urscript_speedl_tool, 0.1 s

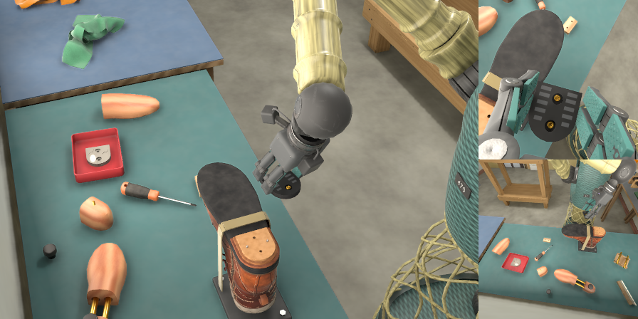R 73 792 827, -23 90 36, 83 -1 56, 60. Camera 1078, 0 68 74, 100 0 0

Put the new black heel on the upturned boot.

speedl(in_tool([-0.197, -0.140, -0.122, -0.18, -0.03, 0.39]), a=5)
rq_move(138)
